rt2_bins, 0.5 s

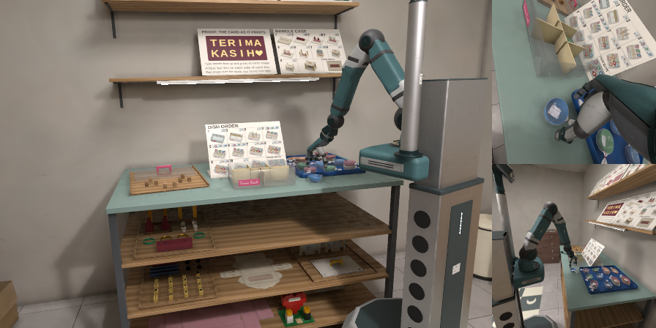R 483 95 83, -8 -9 -99, 95 29 -10, 51, tips 15 2 124, 15 91 125, 6 43 74. Base. Camera -766 1222 466, 84 -49 -22, -51 -86 -3

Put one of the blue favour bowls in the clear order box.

0 129 136 130 134 112 130 120 128 128 128 128 128 128 128 128 128 128 128 128
